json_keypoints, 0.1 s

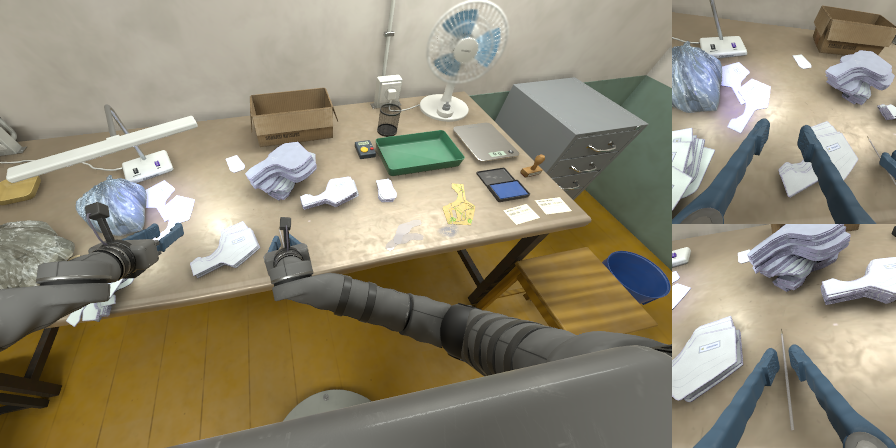R 553 51 28, 81 11 -58, 14 -99 0, 15. L 553 311 138, 81 -11 -57, -14 -99 0, 40. Camera 94 -14 670, 60 -11 -79, -18 -98 0
{"right": {"points": [456.0, 37.5, 97.8, 550.5, 68.2, 28.3, 555.3, 33.8, 28.3]}, "left": {"points": [455.5, 324.5, 206.5, 548.8, 281.1, 137.9, 557.1, 340.3, 137.8]}}

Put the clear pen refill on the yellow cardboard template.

{"right": {"points": [459.3, 37.3, 87.7, 553.8, 68.0, 18.1, 558.6, 33.6, 18.2]}, "left": {"points": [455.5, 324.2, 206.4, 548.9, 280.9, 137.9, 557.1, 340.2, 137.7]}}
